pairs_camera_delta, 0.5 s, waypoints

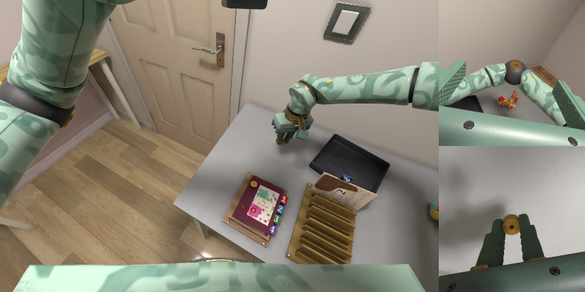R 230 -21 637, -2 58 81, -99 12 -11, 19. L 117 -170 148, 99 -8 15, 16 64 -75, 110. Base. Head 0 54. Camera 595, 0 -59 -81

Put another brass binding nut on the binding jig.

R: position x=-79 y=+79 z=-86 rotation rx=+0.0 ry=-19.4 rz=-27.4 grip=-19 | L: position x=+0 y=+0 z=+0 rotation rx=+0.0 ry=-0.1 rz=+0.0 | base forward=+0 left=+0 turn_left=+0.0
